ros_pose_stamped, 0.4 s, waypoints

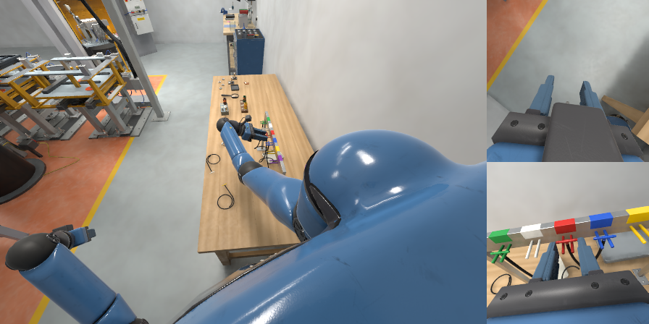R 548 -545 301, -50 -78 -37, -85 53 1, 34. L 567 299 275, 52 9 -85, -13 -98 -18, 47. Base. Head -38 50. Camera 91 -48 880, 51 -39 -77, -61 -79 0
right_pose: {position: {x: 0.5482, y: -0.5449, z: 0.3011}, orientation: {x: 0.404, y: -0.724, z: 0.265, w: 0.492}}
right_gripper: {position: 0.0339}
left_pose: {position: {x: 0.5670, y: 0.2995, z: 0.2746}, orientation: {x: -0.957, y: 0.086, z: -0.267, w: 0.071}}
left_gripper: {position: 0.0469}
base: {forward: 0.0000, left: 0.0000, turn_left: 0.000}
head: {pan: -0.662, tilt: 0.874}

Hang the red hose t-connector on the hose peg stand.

right_pose: {position: {x: 0.5473, y: -0.5465, z: 0.2968}, orientation: {x: 0.404, y: -0.723, z: 0.265, w: 0.493}}
right_gripper: {position: 0.0000}
left_pose: {position: {x: 0.5671, y: 0.2996, z: 0.2744}, orientation: {x: -0.957, y: 0.086, z: -0.267, w: 0.070}}
base: {forward: 0.0000, left: 0.0001, turn_left: 0.000}
